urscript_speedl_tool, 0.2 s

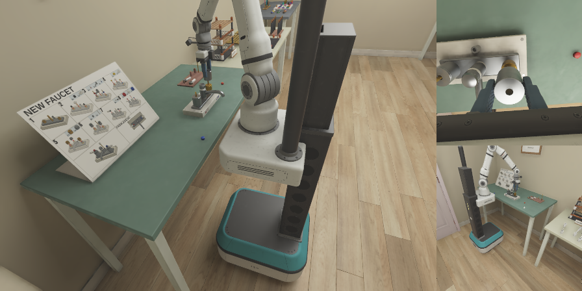R -93 447 1121, 0 100 1, 38 -1 92, 43. Base. Camera 1457, -5 64 76, 100 8 0

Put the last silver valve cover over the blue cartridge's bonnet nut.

speedl(in_tool([0.004, 0.000, 0.066, 0.00, 0.00, 0.00]), a=5)
rq_move(169)
set_base([0.000, 0.000, 0.00])
